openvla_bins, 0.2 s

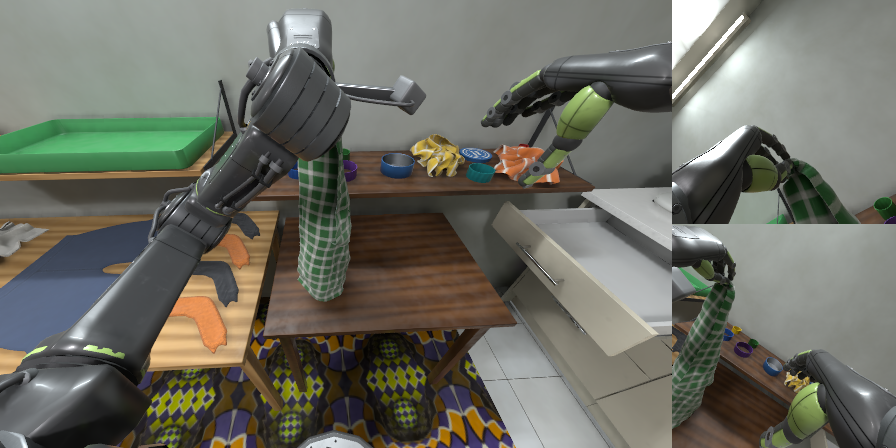R 231 -105 300, -16 44 88, -13 -90 43, 90, tips 15 -6 124, 21 99 125, 4 99 125, -13 100 122, -28 98 106. L -34 -237 356, -8 -20 98, 3 98 20, 0, tips 21 -55 120, 20 -69 125, 4 -43 122, -13 -54 121, -28 -56 109. Base. Head 10 40. Camera 1446, 0 -76 -65

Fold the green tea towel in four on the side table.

128 128 128 128 128 128 241 128 128 128 128 128 128 128 128 128 128 128 128 128 128 128 128 125 122 126 128 128 0 128 128 128 128 128 128 128 128 128 128 128 128 128 128 128 128 128 128 128 128
